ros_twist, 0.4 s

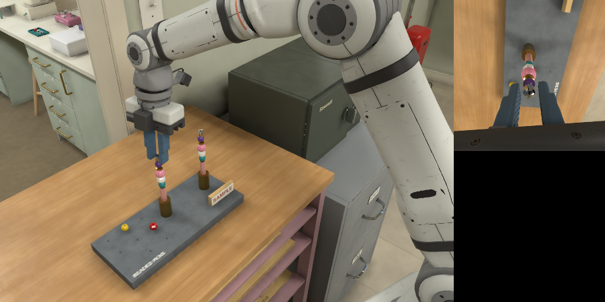R 577 258 197, -5 9 -99, -87 -50 0, 21. Camera -66 443 688, 71 -38 -60, -49 -87 -2

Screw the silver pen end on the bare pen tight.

twist: {linear: {x: -0.001, y: 0.001, z: -0.001}, angular: {x: -0.06, y: -0.10, z: 2.11}}
gripper: {position: 0.021}
